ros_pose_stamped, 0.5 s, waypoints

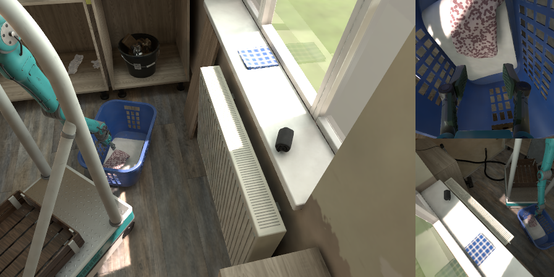R 641 104 252, 20 6 -98, -15 99 3, 53. Camera -91 -977 1813, 56 30 -77, 53 -85 5
pose: {position: {x: 0.6407, y: 0.1043, z: 0.2520}, orientation: {x: -0.072, y: 0.992, z: 0.022, w: 0.103}}
gripper: {position: 0.0526}

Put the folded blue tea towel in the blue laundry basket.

pose: {position: {x: 0.7578, y: 0.0860, z: 0.4050}, orientation: {x: -0.183, y: 0.944, z: -0.013, w: 0.273}}
gripper: {position: 0.0518}
